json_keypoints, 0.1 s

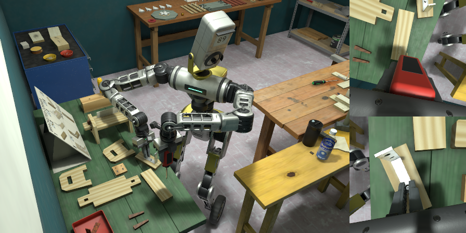R 363 -141 861, 13 22 -97, 94 -34 5, 7. L 481 41 1048, -4 -8 -100, -88 48 0, 42. Base. Camera 1267 475 1988, -70 -35 -63, -46 89 1
{"right": {"points": [347.1, -167.9, 977.2, 350.4, -136.5, 860.7, 375.4, -145.6, 862.0]}, "left": {"points": [486.2, 50.0, 1167.2, 453.9, 55.8, 1047.7, 508.1, 25.9, 1047.6]}, "base": [0.0, 0.0, 0.000]}

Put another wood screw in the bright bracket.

{"right": {"points": [343.0, -165.0, 976.3, 345.1, -131.4, 859.4, 379.9, -150.2, 861.3]}, "left": {"points": [486.3, 49.9, 1168.0, 458.4, 53.3, 1048.5, 503.8, 28.3, 1048.4]}, "base": [0.2, 0.1, 0.000]}
